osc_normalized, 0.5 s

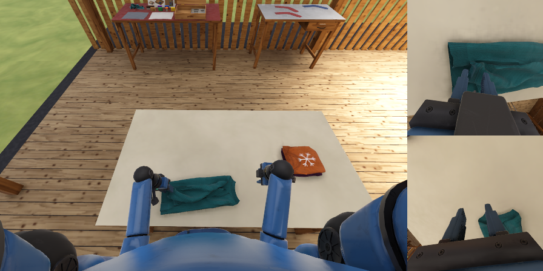R 386 -298 143, 26 1 -96, -96 13 -26, 40. L 372 169 58, 1 -28 -96, -7 -96 28, 29. Base. Head -3 54. Camera 103 -4 911, 58 -3 -81, -5 -100 0

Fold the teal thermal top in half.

[0.000, 0.000, 0.000, 0.000, 0.000, 0.000, 0.14, 0.020, -0.099, 0.307, 0.183, -0.166, -0.107, 0.15, 0.000, 0.000, 0.000, 0.000, 0.000]
